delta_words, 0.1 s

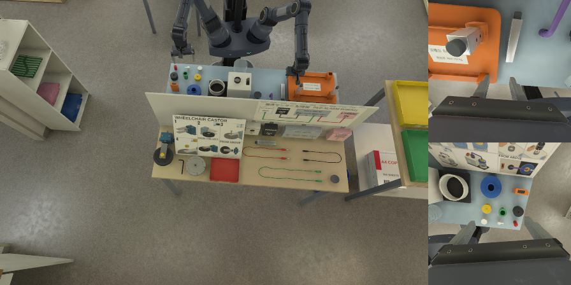R -205 1316 1061, 0 100 0, -99 0 -12, 110. L 499 1438 1022, 3 96 29, -100 0 9, 44. Base. Camera 1570, -1 93 36, 100 1 0

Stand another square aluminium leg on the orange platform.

R right 0 L left 30 down 16 near 19 tipaway 8 tipright 1 B500500500
